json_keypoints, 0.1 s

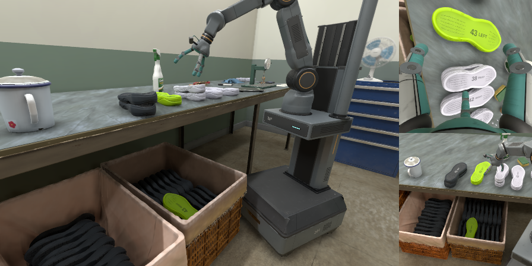R 581 -238 945, 44 -20 -87, -13 -98 16, 142, tips 0 -82 147, 71 41 147, -71 41 146. Camera 991 733 979, -41 -85 -33, -90 43 3
{"arm": {"points": [528.2, -213.8, 1049.8, 591.5, -158.7, 931.8, 570.8, -317.3, 958.0], "thumb": [0.0, -81.6, 146.7], "index": [70.8, 40.8, 146.5], "middle": [-70.7, 40.8, 146.4]}}

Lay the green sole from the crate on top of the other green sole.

{"arm": {"points": [512.8, -141.9, 1044.3, 588.0, -84.0, 935.0, 574.7, -243.4, 961.6], "thumb": [0.0, -82.2, 146.4], "index": [71.1, 40.9, 146.2], "middle": [-70.7, 41.6, 146.6]}}
